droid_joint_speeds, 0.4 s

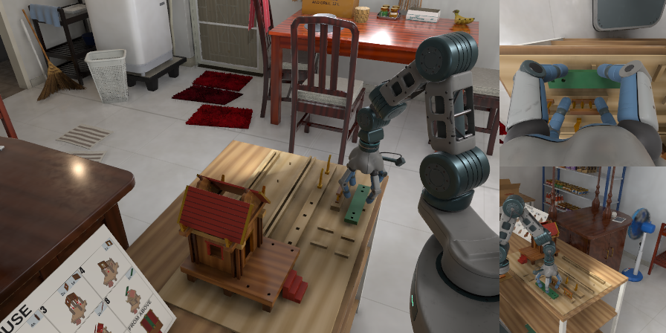R joints 62 -21 14 135 0 30 -82, 348 -325 69, 0 0 -100, 75 66 0, 76, tips 0 -47 157, 47 0 158, 0 48 158, -48 0 158. Torso joints 582. Base. Camera 290 747 870, 31 -76 -57, -93 -37 -2

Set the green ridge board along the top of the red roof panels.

[-0.01, 0.01, 0.20, 0.01, 0.00, -0.21, 0.00, 0.52, 0.000, 0.000, 0.000, 0.000, 0.000, 0.000, 0.000, 0.000, 0.000, 0.000, 0.000, 0.000, 0.000, 0.000, 0.000, 0.000]
